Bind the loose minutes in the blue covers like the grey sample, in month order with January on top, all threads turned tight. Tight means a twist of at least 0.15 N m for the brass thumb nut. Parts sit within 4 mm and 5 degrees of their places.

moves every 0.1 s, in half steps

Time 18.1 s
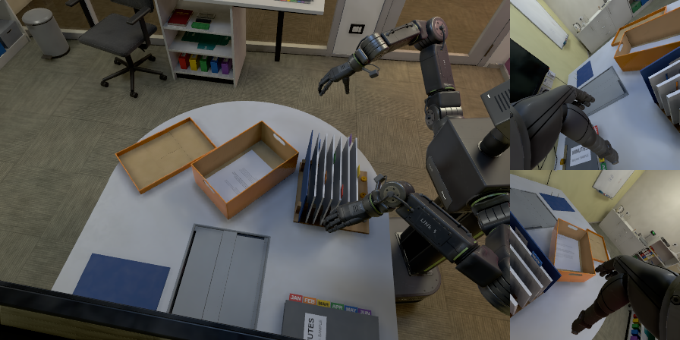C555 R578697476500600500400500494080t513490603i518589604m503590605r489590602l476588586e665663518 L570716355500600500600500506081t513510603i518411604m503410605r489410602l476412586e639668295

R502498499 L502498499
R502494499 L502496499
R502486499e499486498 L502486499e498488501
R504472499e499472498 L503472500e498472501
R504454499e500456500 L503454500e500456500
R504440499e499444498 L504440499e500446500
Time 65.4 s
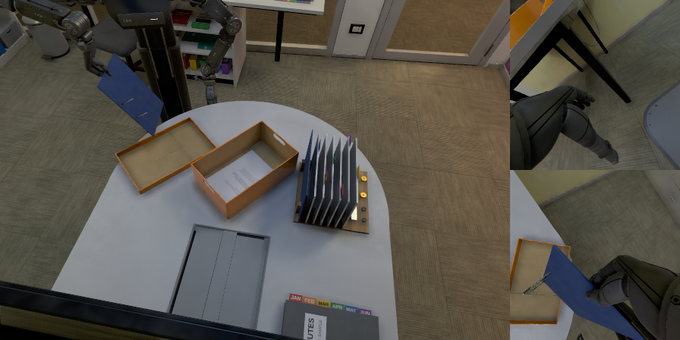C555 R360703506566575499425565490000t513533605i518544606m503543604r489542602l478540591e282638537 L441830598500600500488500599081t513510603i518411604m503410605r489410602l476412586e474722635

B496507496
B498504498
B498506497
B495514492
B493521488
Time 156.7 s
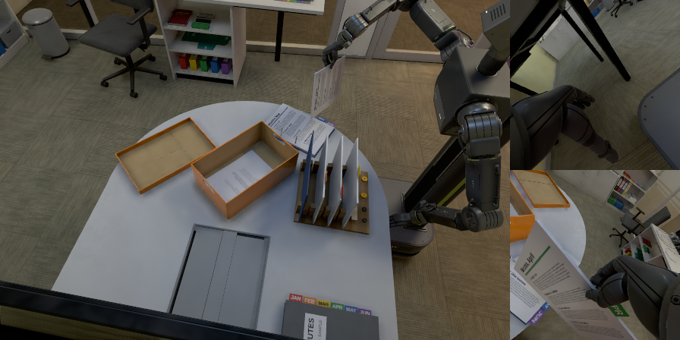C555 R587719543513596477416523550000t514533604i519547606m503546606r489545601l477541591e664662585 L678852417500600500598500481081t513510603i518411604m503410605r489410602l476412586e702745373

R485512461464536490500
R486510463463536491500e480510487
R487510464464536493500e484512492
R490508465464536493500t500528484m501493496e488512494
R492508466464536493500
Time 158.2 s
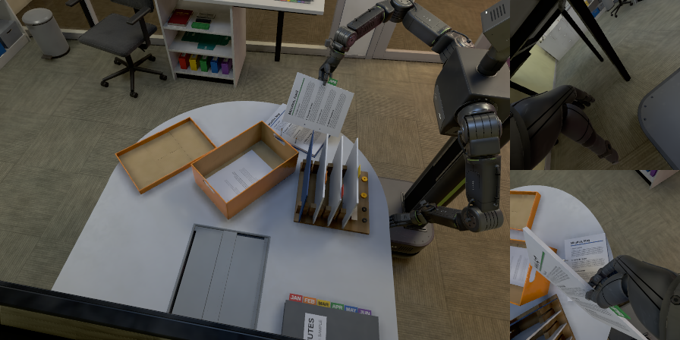C555 R579727524485552416465577554001t513532604i519546606m503546605r490545601l477541591e659675586 L678852417500600500598500481081t513510603i518411604m503410605r489410602l476412586e702745373

R491524495457530493500
R490526497455528494500
R490528503454526495500
R489532509454524495500
R487536515454522495500
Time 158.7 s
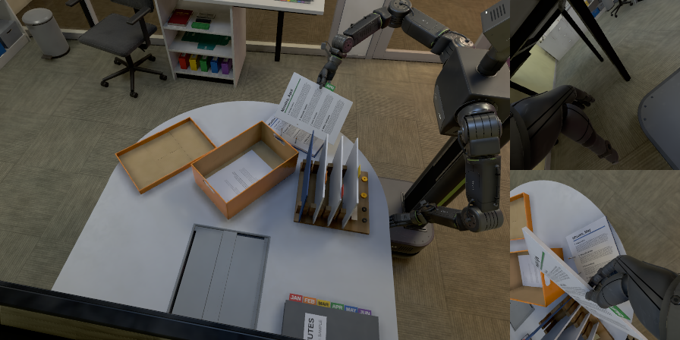C555 R576731523470527409477591534001t513532604i519546606m503546605r490545601l477541591e661683589 L678852417500600500598500481081t513510603i518411604m503410605r489410602l476412586e702745373

R484542522452520497500
R482546532451518495500
R481552540450516498500
R481558547449512499500
R482568552451510502500
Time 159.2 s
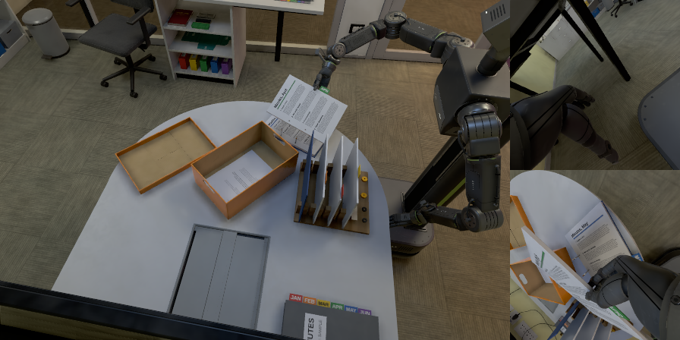C555 R572740529460499408483598506001t512532604i519546606m503546605r490545601l477541591e664699590 L678852417500600500598500481081t513510603i518411604m503410605r489410602l476412586e702745373

R484578548455506504500
R490580536466504506500e507606467
R494574522e504588466
R500552510490502503500
hold
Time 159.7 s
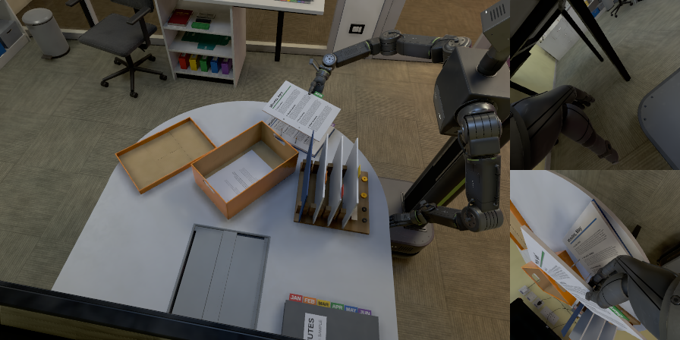C555 R569754536458480412482597487001t512532604i519546606m503546605r490545601l477541591e665717585 L678852417500600500598500481081t513510603i518411604m503410605r489410602l476412586e702745373

hold
hold
R502498499497500502500
Rt503531484
hold
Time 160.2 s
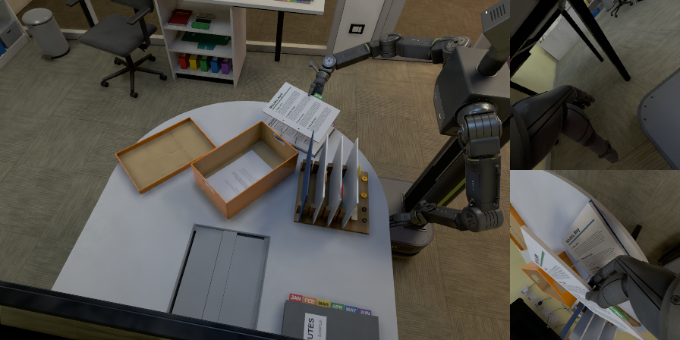C555 R569755536457479412481597486001t512532604i519546606m503546605r490545601l477541591e665719584 L678852417500600500598500481081t513510603i518411604m503410605r489410602l476412586e702745373

hold
R502510499499502493500
R500524497499506486500e494510489
R500540497500506480500e492516483
R499548496498506481500
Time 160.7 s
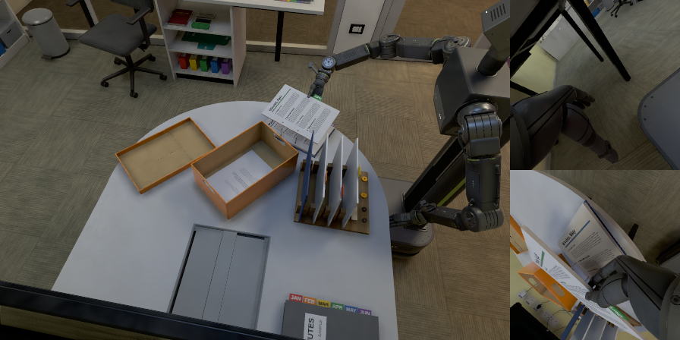C555 R569758536455482413486598486001t512532604i519546606m503546605r490545601l477541591e664719583 L678852417500600500598500481081t513510603i518411604m503410605r489410602l476412586e702745373

R500538497
hold
hold
hold
hold
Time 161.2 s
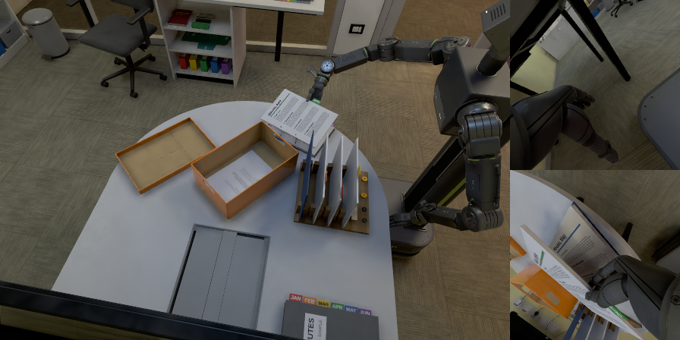C555 R569763535452484413492599487001t512532604i519546606m503546605r490545601l477541591e663721581 L678852417500600500598500481081t513510603i518411604m503410605r489410602l476412586e702745373

R503500500500498500500
hold
R504500499502498499500
R503500498503498498500
R503498498505500496500t503531483m501494498
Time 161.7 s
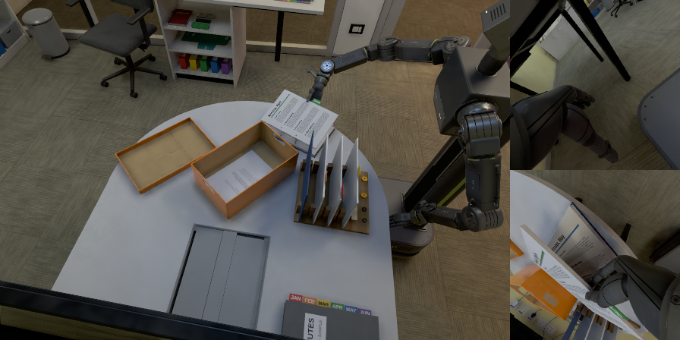C555 R569764535453486413493599488001t512532604i519546606m503546605r490545601l477541591e663721581 L678852417500600500598500481081t513510603i518411604m503410605r489410602l476412586e702745373

hold
R503498500503500498500
R504498502
R504498505502500499500
R504496505502500499500
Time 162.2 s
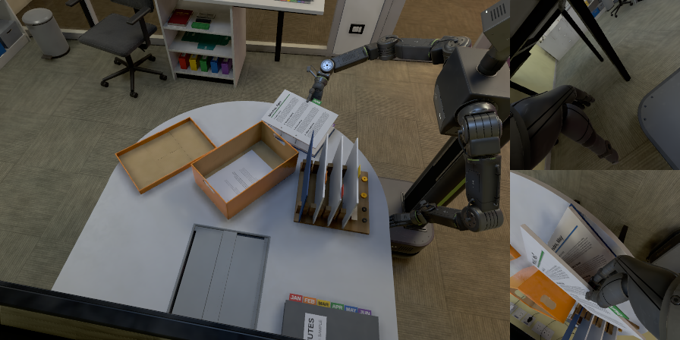C555 R569764536453490412495599491001t513532604i519546606m504546606r489545601l477541591e663720581 L678852417500600500598500481081t513510603i518411604m503410605r489410602l476412586e702745373

R505496504t504531482r501497499
hold
hold
R503498500500500500500
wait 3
R500490497
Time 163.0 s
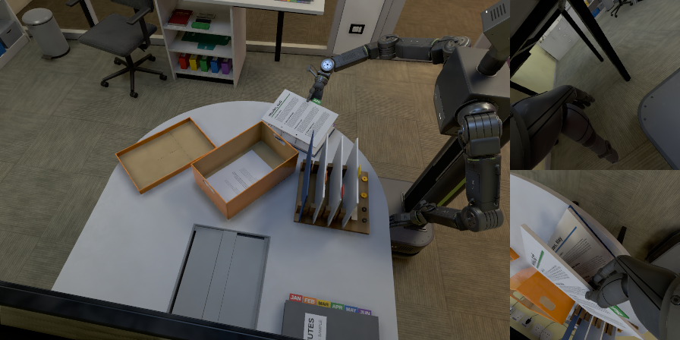C555 R570764536453491412496600492001t513532604i519546606m504546606r490545602l477541591e663719582 L678852417500600500598500481081t513510603i518411604m503410605r489410602l476412586e702745373

R498484497498498501500
R498484497
hold
hold
hold
R503498498497500502500
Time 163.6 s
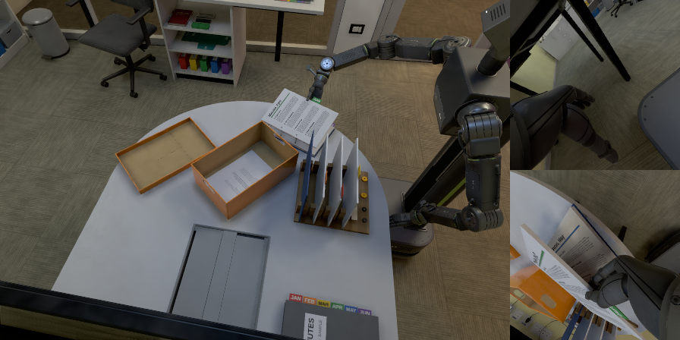C555 R569762536454491412496600492001t513532604i519546606m504546606r490545602l477541591e662719582 L678852417500600500598500481081t513510603i518411604m503410605r489410602l476412586e702745373

hold
hold
R502496499
hold
R502500499495500504500
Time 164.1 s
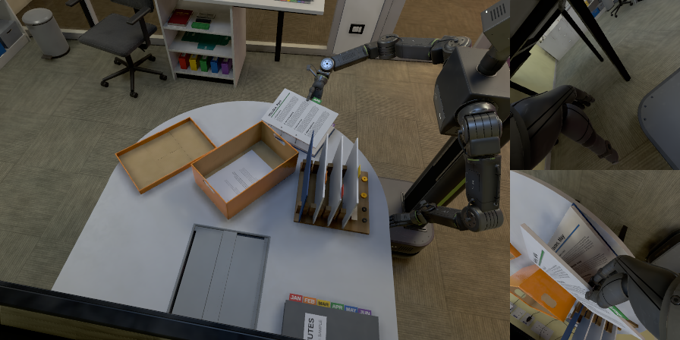C555 R569763536454490412496599491001t513532604i519546606m504546606r490545602l477541591e663719582 L678852417500600500598500481081t513510603i518411604m503410605r489410602l476412586e702745373

R502504499492500506500
R502506499494500505500
R500504497498500501500
R502502499502500499500
R502500499503500498500
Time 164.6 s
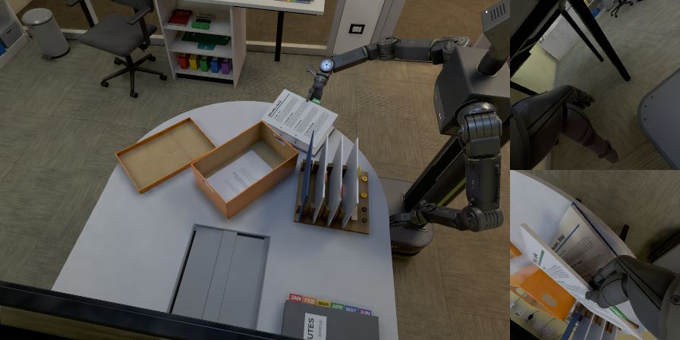C555 R569764535454488412495599490001t513532604i519546606m504546606r490545602l477541591e662720581 L678852417500600500598500481081t513510603i518411604m503410605r489410602l476412586e702745373

R503498500503500498500
R504498502
R505496504503500500500
R505496504
R505496504502500499500
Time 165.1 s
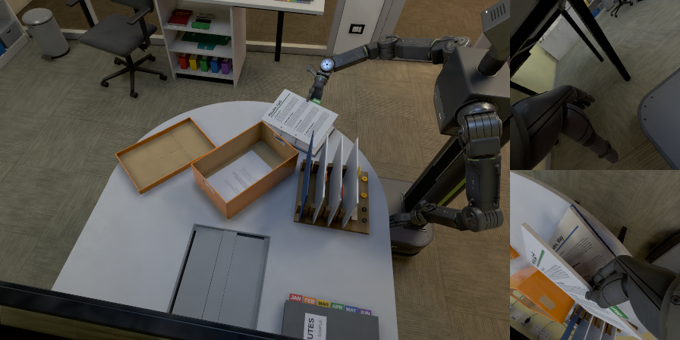C555 R569764536454491412496600492001t513532604i519546606m504546606r490545602l477541591e663719581 L678852417500600500598500481081t513510603i518411604m503410605r489410602l476412586e702745373

hold
hold
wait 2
R502492499500500503500
R502488496498498504500
hold
